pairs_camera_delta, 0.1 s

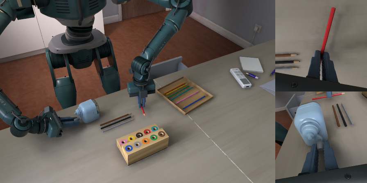R -258 124 984, 76 -1 65, 55 55 -63, 13. L 17 58 1059, 2 76 65, 97 -16 16, 6. Base. Camera 762, 0 -76 -65

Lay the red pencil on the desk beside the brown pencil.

R: position x=+0 y=+0 z=+0 rotation rx=+0.0 ry=+0.0 rz=+0.0 grip=-1 | L: position x=+2 y=+10 z=+8 rotation rx=-0.1 ry=+0.0 rz=+0.0 grip=-6 | base forward=+0 left=+0 turn_left=+0.0
